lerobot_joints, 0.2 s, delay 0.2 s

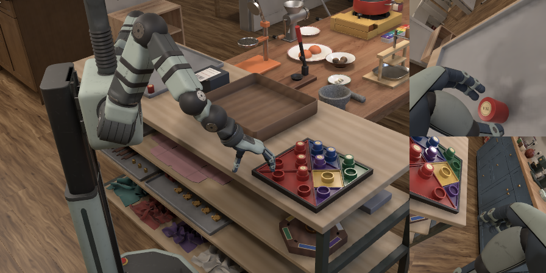R joints 157 -4 -48 125 -42 -5 -22, 433 -358 203, 0 0 -100, 100 0 0, 81, tips 13 -10 103, 18 89 104, 3 90 105, -11 90 102. L joints 140 70 -54 49 -4 -20 5, 212 847 41, -1 -1 -100, -19 -98 1, 45, tips 12 -10 105, 20 -68 105, 5 -68 105, -8 -34 55. Torso joints 736. Base. Camera 244 -1502 1039, 5 85 -53, 99 -11 -9
{"right_j1.pos": 157.0, "right_j2.pos": -3.6, "right_j3.pos": -48.4, "right_j4.pos": 125.4, "right_j5.pos": -42.2, "right_j6.pos": -5.1, "right_j7.pos": -22.4, "right_grip.pos": 100, "right_thumb_x.pos": 12.6, "right_thumb_y.pos": -10.4, "right_thumb_z.pos": 103.3, "right_index_x.pos": 17.7, "right_index_y.pos": 89.0, "right_index_z.pos": 104.3, "right_middle_x.pos": 3.3, "right_middle_y.pos": 89.6, "right_middle_z.pos": 105.3, "right_ring_x.pos": -10.5, "right_ring_y.pos": 89.9, "right_ring_z.pos": 102.2, "left_j1.pos": 139.6, "left_j2.pos": 69.8, "left_j3.pos": -53.8, "left_j4.pos": 48.9, "left_j5.pos": -4.3, "left_j6.pos": -19.7, "left_j7.pos": 5.2, "left_grip.pos": 56, "left_thumb_x.pos": 12.2, "left_thumb_y.pos": -10.2, "left_thumb_z.pos": 104.7, "left_index_x.pos": 20.4, "left_index_y.pos": -68.3, "left_index_z.pos": 105.5, "left_middle_x.pos": 5.3, "left_middle_y.pos": -67.8, "left_middle_z.pos": 105.0, "left_ring_x.pos": -8.1, "left_ring_y.pos": -33.7, "left_ring_z.pos": 55.4, "t1.pos": 735.9, "forward.pos": 0.0, "left.pos": 0.0, "turn_left.pos": 0.0}

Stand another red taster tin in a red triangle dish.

{"right_j1.pos": 157.0, "right_j2.pos": -3.6, "right_j3.pos": -48.4, "right_j4.pos": 125.4, "right_j5.pos": -42.2, "right_j6.pos": -5.1, "right_j7.pos": -22.4, "right_grip.pos": 100, "right_thumb_x.pos": 12.5, "right_thumb_y.pos": -10.3, "right_thumb_z.pos": 103.3, "right_index_x.pos": 17.8, "right_index_y.pos": 89.0, "right_index_z.pos": 104.3, "right_middle_x.pos": 3.3, "right_middle_y.pos": 89.6, "right_middle_z.pos": 105.3, "right_ring_x.pos": -10.6, "right_ring_y.pos": 89.9, "right_ring_z.pos": 102.2, "left_j1.pos": 137.8, "left_j2.pos": 70.7, "left_j3.pos": -51.8, "left_j4.pos": 48.4, "left_j5.pos": -4.0, "left_j6.pos": -19.1, "left_j7.pos": 4.8, "left_grip.pos": 51, "left_thumb_x.pos": 12.2, "left_thumb_y.pos": -14.2, "left_thumb_z.pos": 104.7, "left_index_x.pos": 20.4, "left_index_y.pos": -64.3, "left_index_z.pos": 105.5, "left_middle_x.pos": 5.3, "left_middle_y.pos": -64.8, "left_middle_z.pos": 105.0, "left_ring_x.pos": -8.1, "left_ring_y.pos": -33.7, "left_ring_z.pos": 55.5, "t1.pos": 735.9, "forward.pos": 0.0, "left.pos": 0.0, "turn_left.pos": 0.0}
